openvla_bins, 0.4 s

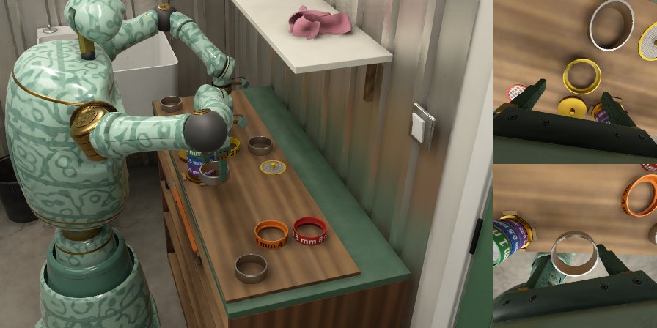R -88 15 1676, 1 85 53, 53 45 -72, 82. L -80 -125 1981, -1 84 54, 29 52 -80, 104. Base. Camera 1076, 0 -84 -55

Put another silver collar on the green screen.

109 67 174 128 128 128 162 131 134 144 128 128 128 241 128 128 128
